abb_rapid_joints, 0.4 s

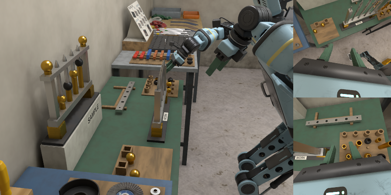R joints 106 64 -90 115 47 -54 55, 587 -296 151, 68 11 -72, 17 -98 1, 43. L joints 154 85 -86 126 -67 91 -167, 377 340 397, 41 -29 -86, -57 -82 0, 56. Torso joints 407. Base. Camera 482 1246 718, 12 -89 -44, -99 -14 0
T_ROB_R: MoveAbsJ [106.4,64.0,-90.2,114.6,47.0,-53.5,54.6], vmax, fine, tool0;
T_ROB_R: g_MoveTo 42.5;
T_ROB_L: MoveAbsJ [154.3,84.9,-85.9,126.5,-67.0,90.7,-166.5], vmax, fine, tool0;
T_ROB_L: g_MoveTo 56.0;
Set_torso [406.5];
Set_base [0.0,0.0,0.0];

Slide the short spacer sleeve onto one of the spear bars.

T_ROB_R: MoveAbsJ [106.4,64.1,-90.2,114.8,47.0,-53.6,54.6], vmax, fine, tool0;
T_ROB_L: MoveAbsJ [154.4,85.0,-85.8,126.6,-66.9,90.8,-166.5], vmax, fine, tool0;
Set_base [-12.6,2.0,0.0];
